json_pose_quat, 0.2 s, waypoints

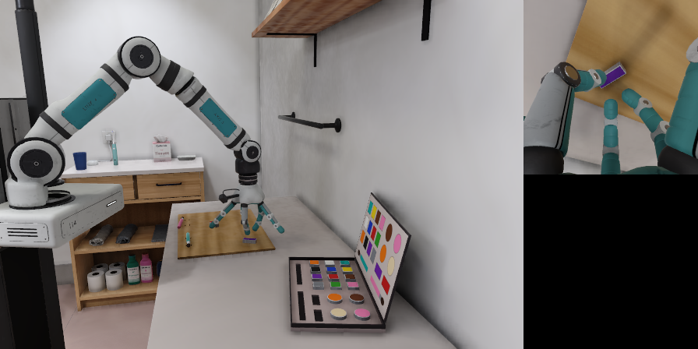R 530 313 56, 0 0 -100, 11 99 0, 28, tips 0 -22 146, 113 -37 129, 13 18 147, -13 18 147, -112 -36 130. Base. Camera 717 -851 474, -12 97 -20, 99 12 -2
{"arm": {"position": [0.530, 0.313, 0.056], "rotation": [0.001, 0.056, 0.998, -0.001], "gripper": 0.028, "thumb": [0.000, -0.022, 0.146], "index": [0.113, -0.037, 0.129], "middle": [0.013, 0.018, 0.147], "ring": [-0.013, 0.018, 0.147], "little": [-0.112, -0.036, 0.130]}, "base": [0.000, 0.000, 0.000]}

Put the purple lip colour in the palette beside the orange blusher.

{"arm": {"position": [0.530, 0.314, 0.056], "rotation": [0.000, 0.051, 0.999, 0.000], "index": [0.114, -0.037, 0.128], "little": [-0.113, -0.036, 0.129]}}
